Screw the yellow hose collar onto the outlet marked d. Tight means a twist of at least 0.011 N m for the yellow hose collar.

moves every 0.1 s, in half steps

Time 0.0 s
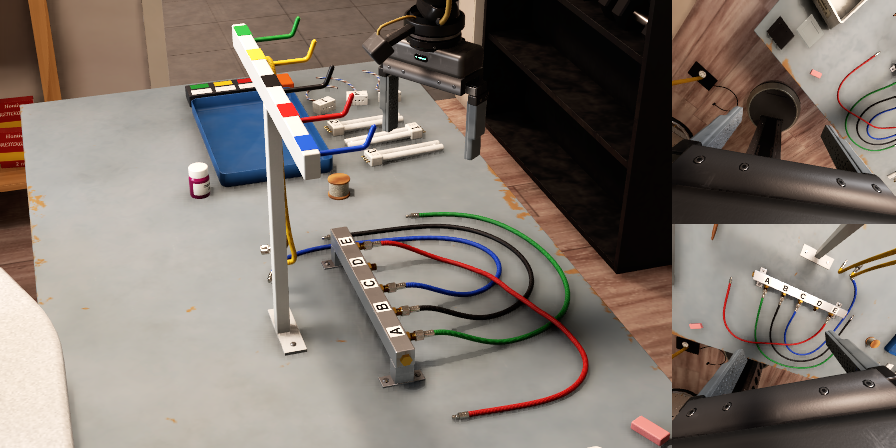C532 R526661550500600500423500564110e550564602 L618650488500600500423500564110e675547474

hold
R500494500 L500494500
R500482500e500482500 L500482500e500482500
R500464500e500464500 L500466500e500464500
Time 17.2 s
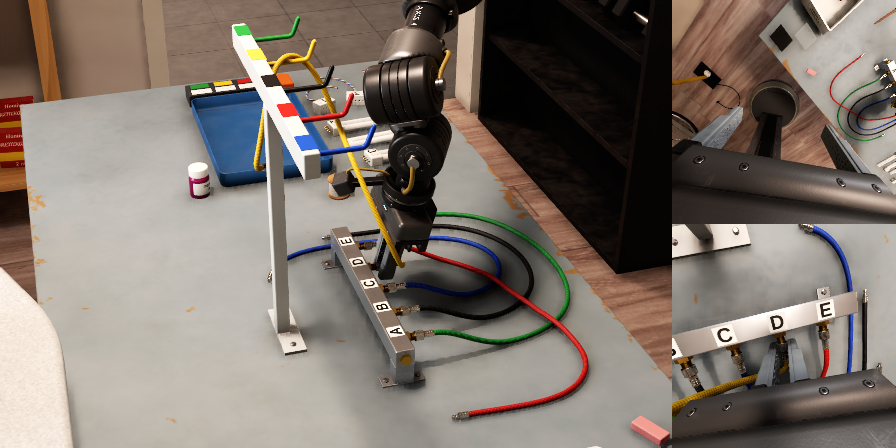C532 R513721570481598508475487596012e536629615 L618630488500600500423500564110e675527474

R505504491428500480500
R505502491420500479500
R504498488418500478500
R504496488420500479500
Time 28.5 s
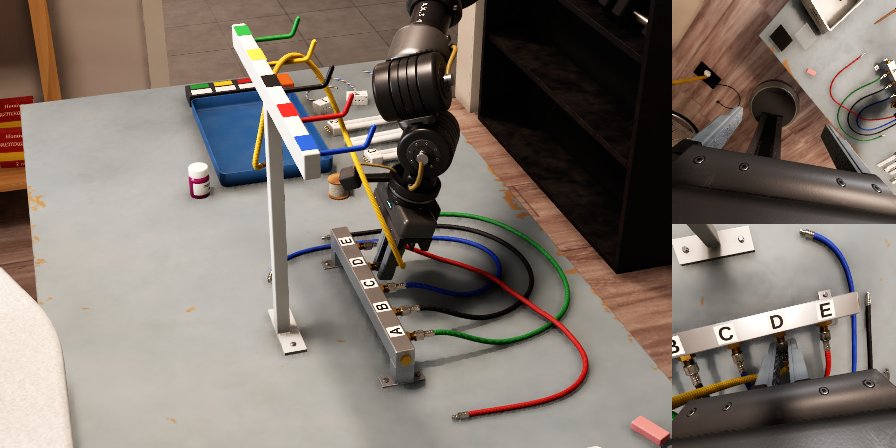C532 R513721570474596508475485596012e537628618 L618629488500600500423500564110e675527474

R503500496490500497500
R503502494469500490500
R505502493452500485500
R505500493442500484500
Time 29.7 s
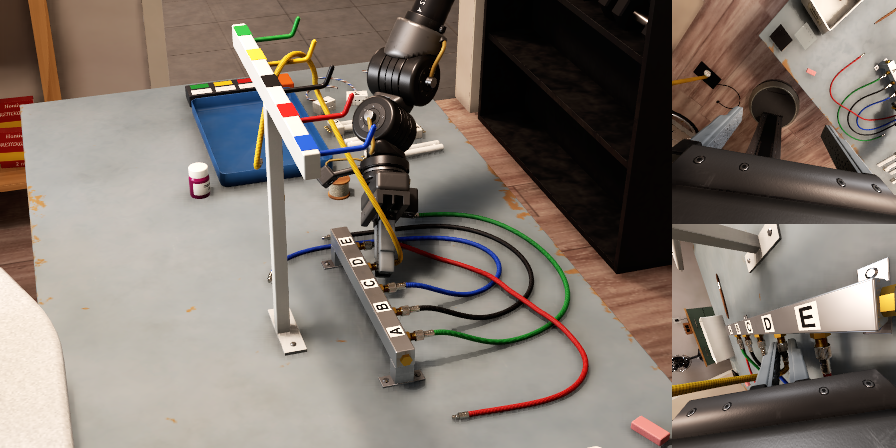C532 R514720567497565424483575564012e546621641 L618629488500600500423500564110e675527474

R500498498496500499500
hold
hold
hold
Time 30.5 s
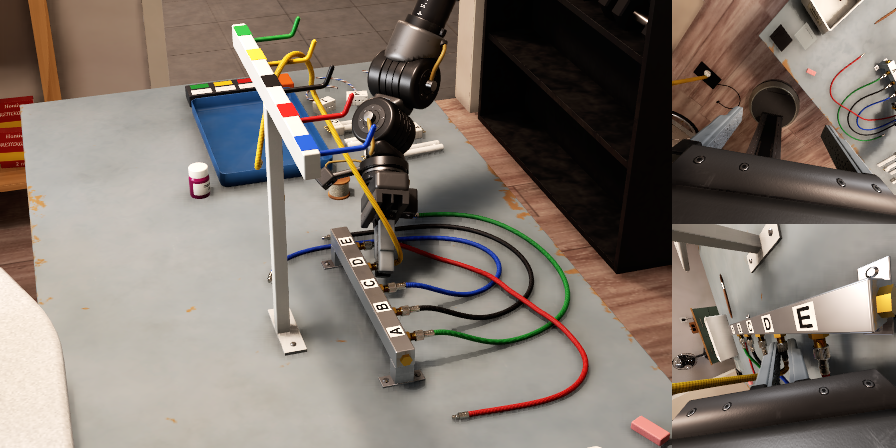C532 R514720567497564423483576563012e546621641 L618630488500600500423500564110e675527474

R502498498500500500512
hold
hold
hold
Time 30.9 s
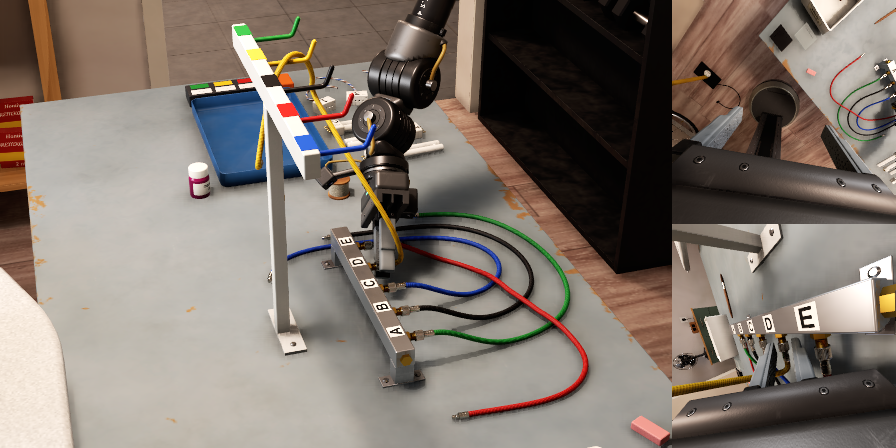C532 R514720567497564423483576563024e546621641 L618630488500600500423500564110e675527474

R501498504
R502490514
R506476529
R514458546504500501500
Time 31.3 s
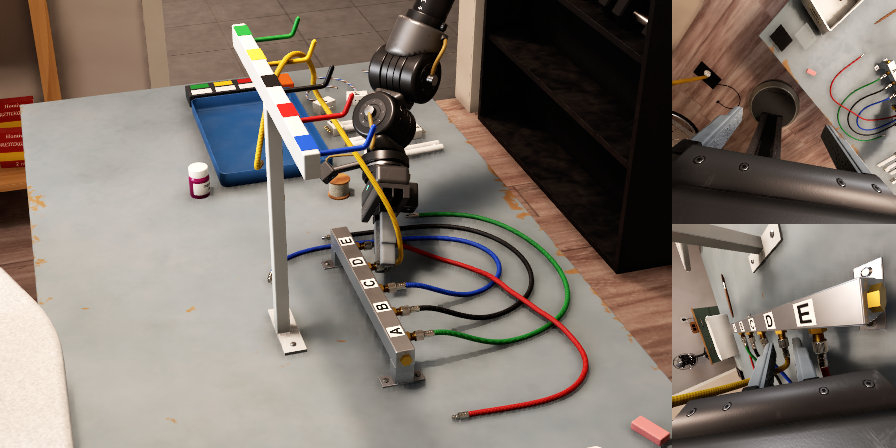C532 R514718569497564423483576563024e547619642 L618630488500600500423500564110e675527474

R520442555510500503500
R532436545520498505500
R544436529530496504500
R548440515536496505500
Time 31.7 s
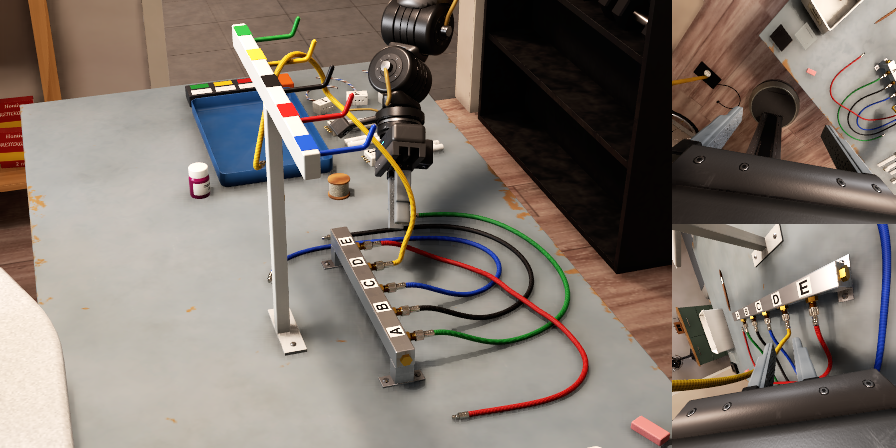C532 R520706578496573432481566572024e549600647 L618629488500600500423500564110e675527474

R547444511536496505500
R541452510532496504500
R533460509526498504500
R523472507518498503500e511476506
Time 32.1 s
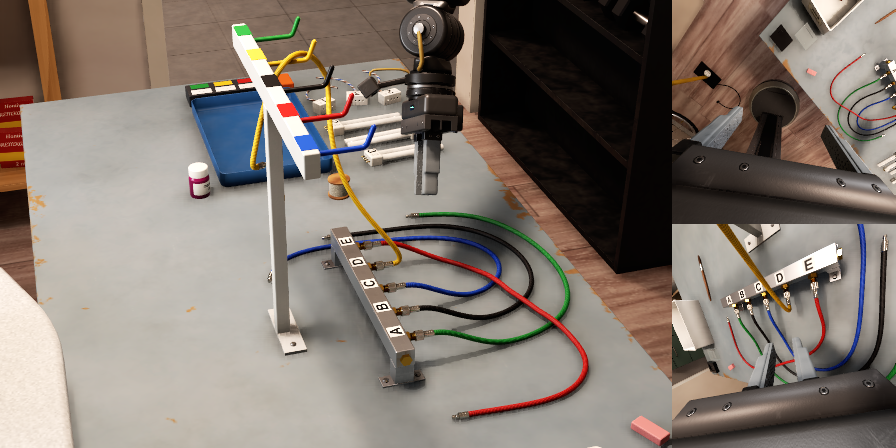C532 R529696581494587450477547585024e553586649 L619630488500600500423500564110e675527474

R516482504512498502500
R508492503
hold
R500500500
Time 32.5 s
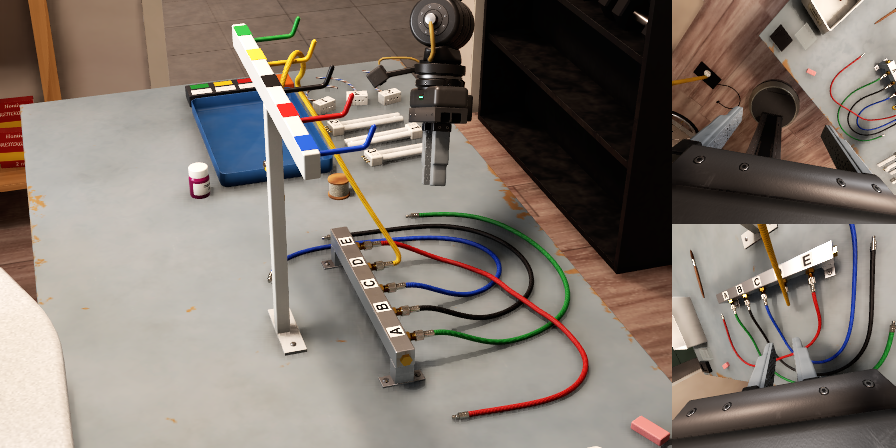C532 R531693581493589455476543587024e554584650 L618630488500600500423500564110e675527474

hold
hold
hold
hold
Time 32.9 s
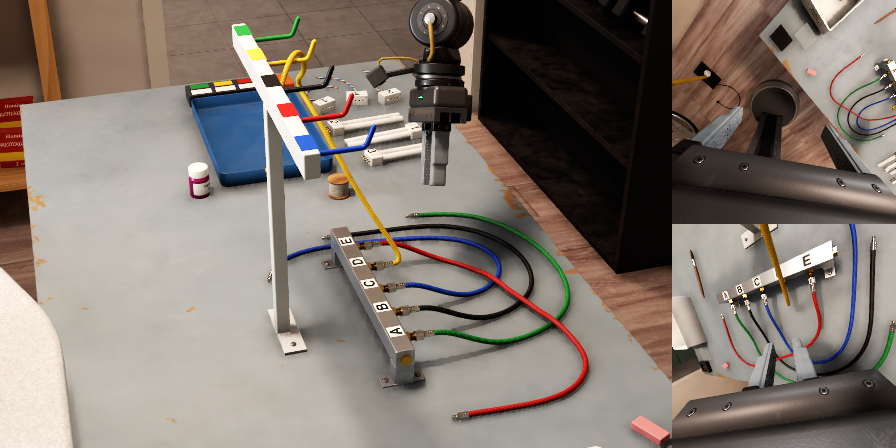C532 R531693581494589455476543587024e554584650 L618630488500600500423500564110e675527474

hold
hold
hold
hold
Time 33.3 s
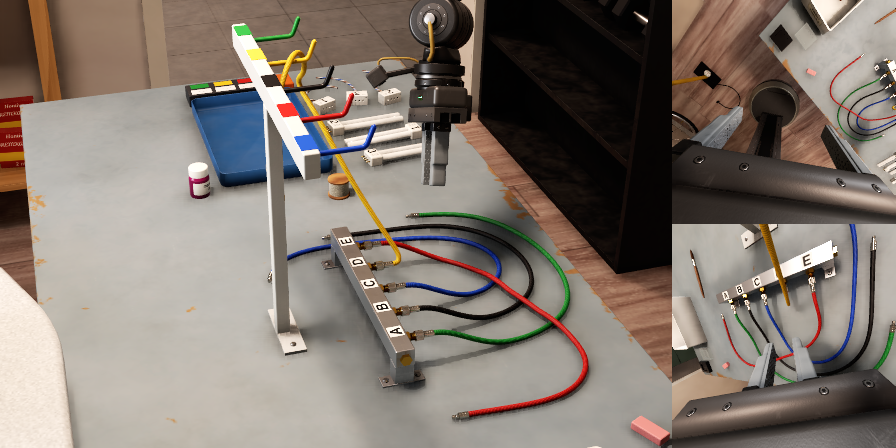C532 R531693581494589455476543587024e554584650 L618630488500600500423500564110e675527474

hold
hold
hold
hold
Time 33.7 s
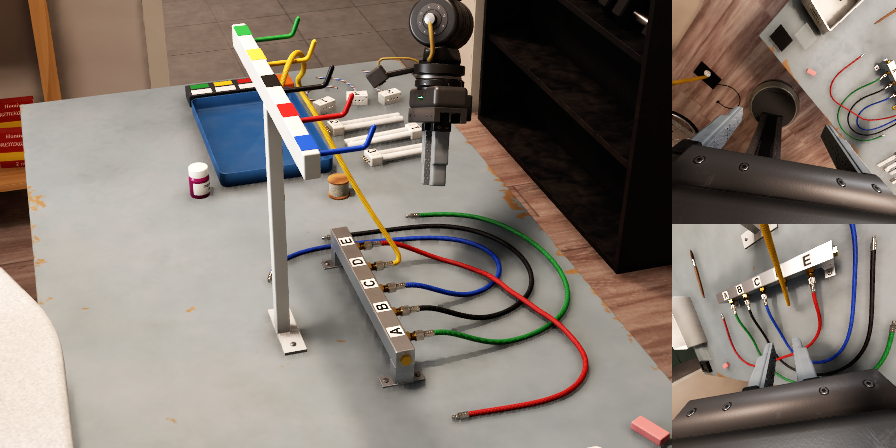C532 R531693581494589455476543587024e554584650 L618630488500600500423500564110e675527474

hold
hold
hold
hold
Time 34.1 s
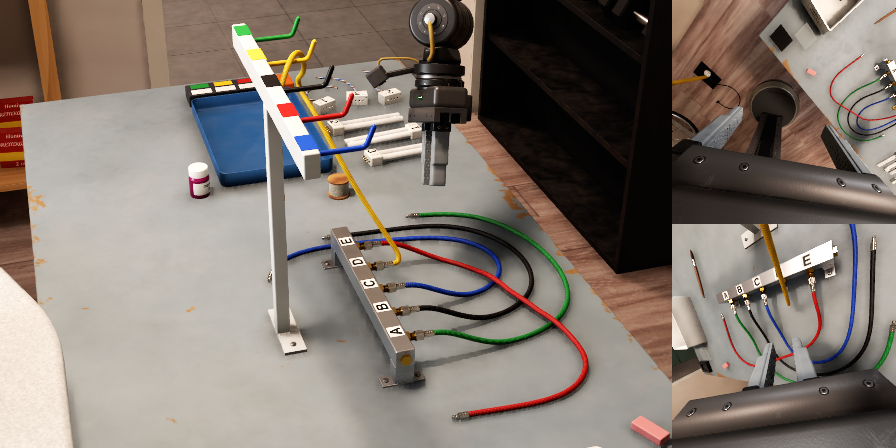C532 R531693581494589455476543587024e554584650 L618630488500600500423500564110e675527474

done
